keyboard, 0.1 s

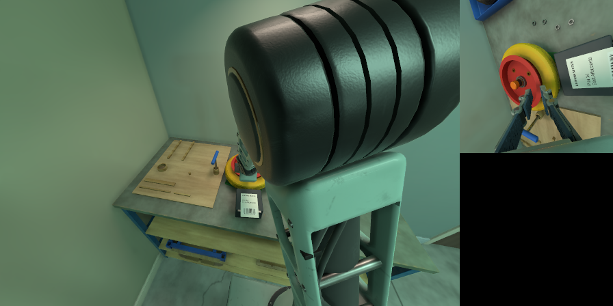R 78 541 477, 6 83 56, -9 56 -82, 22. Base. Camera 1594, 0 65 76, 100 0 0

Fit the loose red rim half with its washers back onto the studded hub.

> d1 r1 w3 k1 q2
